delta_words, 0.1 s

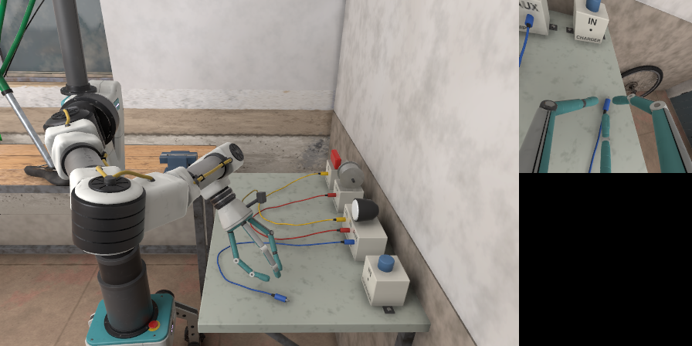R 43 632 679, 57 74 -36, -54 1 -84, 30, tips 0 -21 199, 19 10 200, -18 11 199. Base. Camera 696, 1 47 88, 100 -1 0

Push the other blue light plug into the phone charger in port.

R left 22 down 10 near 17 cw 1 tipleft 1 close 1t500500500i500500500m500500500 B500500500
